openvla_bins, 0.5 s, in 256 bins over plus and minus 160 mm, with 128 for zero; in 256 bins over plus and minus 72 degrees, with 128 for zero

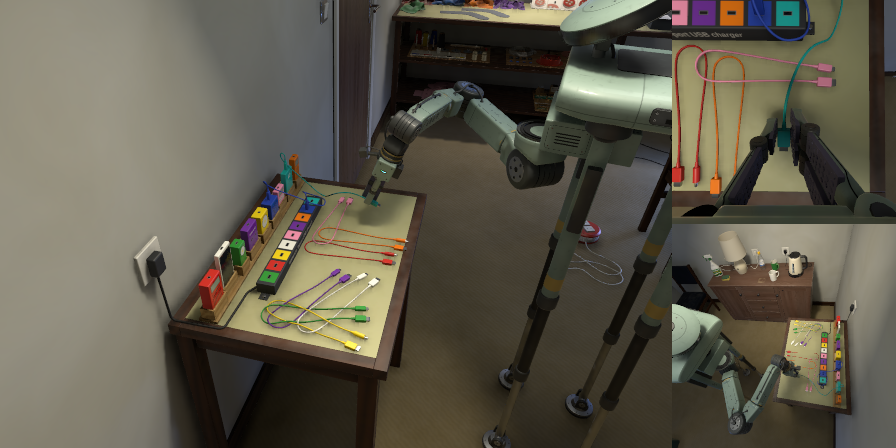R 100 -80 1467, -33 71 62, 26 -56 79, 16. Base. Camera 872, 0 -81 -58

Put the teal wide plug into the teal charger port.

98 105 123 137 108 156 0 128 128 128
